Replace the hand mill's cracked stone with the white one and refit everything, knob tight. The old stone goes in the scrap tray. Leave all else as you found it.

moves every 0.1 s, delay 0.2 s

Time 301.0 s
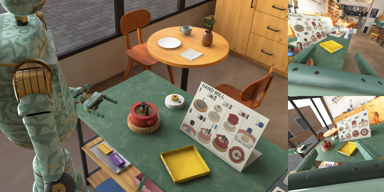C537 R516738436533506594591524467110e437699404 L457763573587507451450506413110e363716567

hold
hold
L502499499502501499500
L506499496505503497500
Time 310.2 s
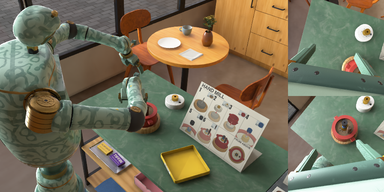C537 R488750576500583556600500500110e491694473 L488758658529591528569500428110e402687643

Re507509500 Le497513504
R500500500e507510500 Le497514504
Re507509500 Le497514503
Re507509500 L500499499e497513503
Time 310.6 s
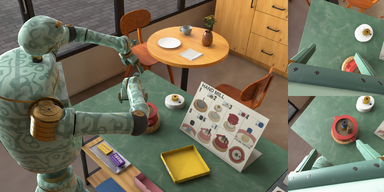C537 R488750576500583556600500500110e494699473 L488758658529591528569500428110e400693645

Re507509500 Le498514503
Re507509501 Le498514503
Re507509501 L499500500e498514503
R500500500e507509501 Le498515503
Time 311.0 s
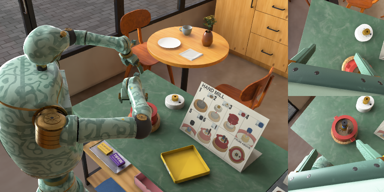C537 R488750576500583556600500500110e497703473 L488758658529591528569500428110e399699646

Re507509501 Le499515503
Re507510502 Le499516503
Re507510502 L500500499e500517503
R500500500e507510502 Le500516503
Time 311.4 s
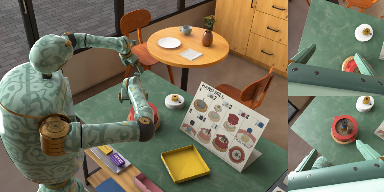C537 R488750576500583556600500500110e501707474 L488758658529591528569500428110e399706648

Re507510502 Le500516503
Re507510502 Le501517502
Re506509503 L500500499499500500500e501517502
Re506508503 Le501515502
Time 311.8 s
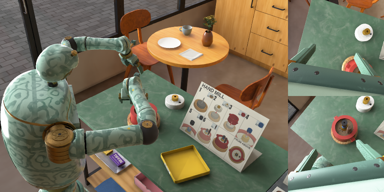C537 R488750576500583556600500500110e504711475 L488758658529591528569500428110e399713649

Re505508503 Le501513503
R500500500e505507502 Le502513502
Re504506502 L499500499e502512502
Re504506502 L499501499500500500500e502511501
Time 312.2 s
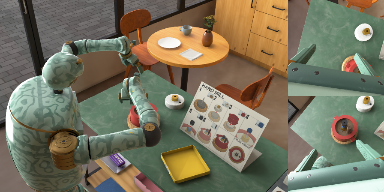C537 R488750576500583556600500501110e506714476 L488758658529591528569500428110e400719650

Re503506502 Le502510501
Re503506502 Le502509501
R500501500e503505502 Le502508501
Re503504501 Le502507501
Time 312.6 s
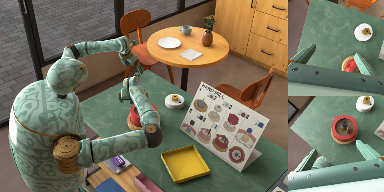C537 R488750576500583556600500501110e508717476 L488758658530591528569500428110e401724650

hold
Re502503501 L499501499e501505501
Le500505501
L500501500
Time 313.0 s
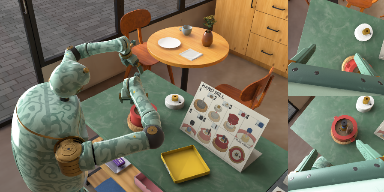C537 R488750576500583556600500501110e509718477 L488758658529591528569500428110e401726651

hold
R499500499
hold
hold
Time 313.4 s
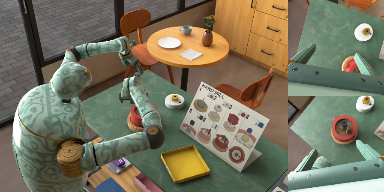C537 R488750576500583556600500501110e509719477 L488758658529591528569500428110e402727651

hold
hold
R507504508500500500460
R515510519500500500460
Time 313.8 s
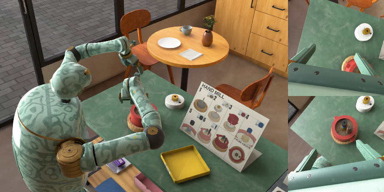C537 R488751576500583556600500501110e509719477 L488759658529591528569500428110e402727651

R521515528500500500460
R526517534500500499468
R527520535
R525521533
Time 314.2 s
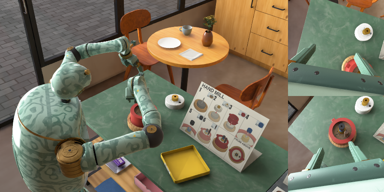C537 R497757587499583555600500501045e506722486 L488759658529591528569500428110e402727651

R519519524
R512515515
R506508507
hold
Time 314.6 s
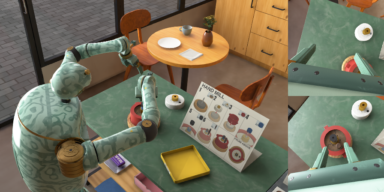C537 R506765598499583555600500501045e502727496 L488759658529591528569500428110e402727651

hold
hold
hold
hold
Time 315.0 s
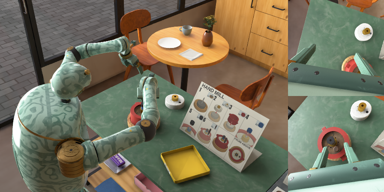C537 R506766599500583556600500501045e501728496 L488759658529591528569500428110e402727651

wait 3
R497507502
R496516504
R496524504501500500500
R498528502
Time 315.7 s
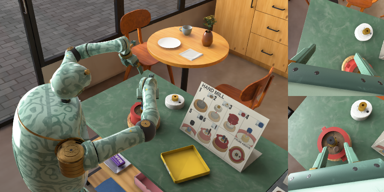C537 R505771600500583556600500501045e501730497 L488759658529591528569500428110e402727651

R499525500
R499518500
R499514499
R500511499
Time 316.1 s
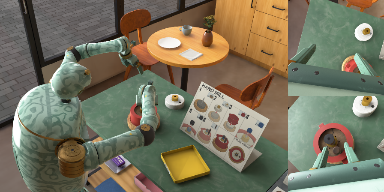C537 R505781601500583556600500501045e500736497 L488759658529591528569500428110e402727651

R500506499
hold
hold
R500500500500500500460 L499499500500500500460
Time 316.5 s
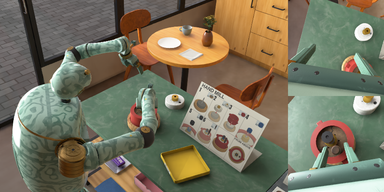C537 R505783600500583556600500501045e500738497 L488759658529591528569500428110e402727651

R500500500500500500460 L500499500500500500460
R499499500500500500460 L500499499500500500460
L500499499500500500480
R500498499
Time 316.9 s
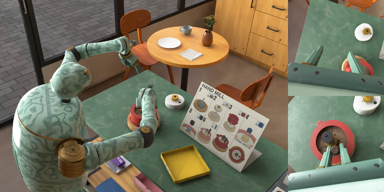C537 R505783601500583556600500501021e500738497 L488759658529591528569500428050e402727651

R500489499
R500479500
R500469500
R500463498500501500500
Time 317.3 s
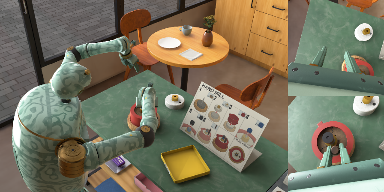C537 R505779600500583556600500501021e500735497 L488758658529591528569500428050e402727651

R503464491500503500500
R508471481500506500500 L499500499
R514478467500511501500 L500500495501504502500
R518482456500514501500 L502501491502509504500
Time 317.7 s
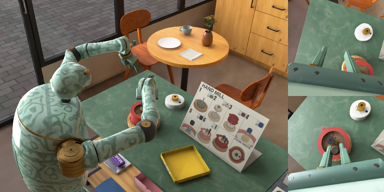C537 R508763595504583556600500493021e503726493 L488759658529592528569500427050e402727651

R520486451499516500500e515492457 L504501486502515506500
R521489450499516500500 L504502483503519508500
R521492449499516500500 L505503480503521509500
R521494449499517501500 L506504478503523510500
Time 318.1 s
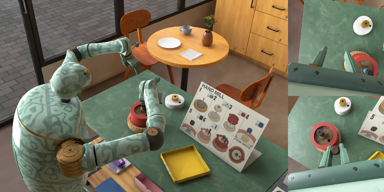C537 R516757573518582554595500470021e510722474 L489760651526593525548509413050e405726650

R522495449499517501500 L507504478502525510500
R522496448499517500500 L506504478502525510500
R521497448499517500500 L506503477502525509500
R521497448500517500500 L506503477502526509500
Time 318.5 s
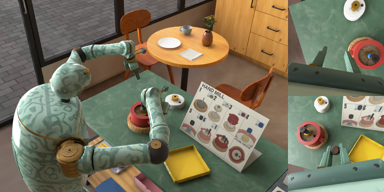C537 R525755553529583549586500449021e512720455 L492762643521596520516517403050e412727650

R521498447500517500500 L506504478501526508500
R521499447499517500500 L506505478500525508500
R521500448499517500500 L506505477500525508500
R521500448499517501500 L506505477500526507500
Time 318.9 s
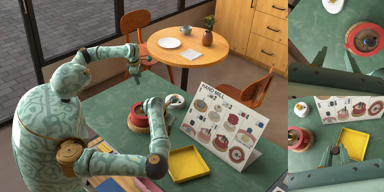C537 R535754528541582539568500427021e509719437 L495764632514598513469517406050e420728648

R521500447499517500500 L506505477500526506500
R520501447499517500500 L506505478499526506500
R520503447499517500500 L506505478498525506500
R521503447499517500500 L506506478499526506500
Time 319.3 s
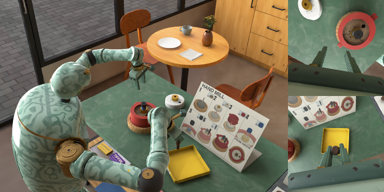C537 R544754505550583527547500412021e503719421 L498766622509599508434512426050e427730646

R520504447500517500500 L505506477498526506500
R520504447500517500500 L505506478498525505500
R519506449499517500500 L505507481498522503500
R517508452499516500500 L504508484498518503500
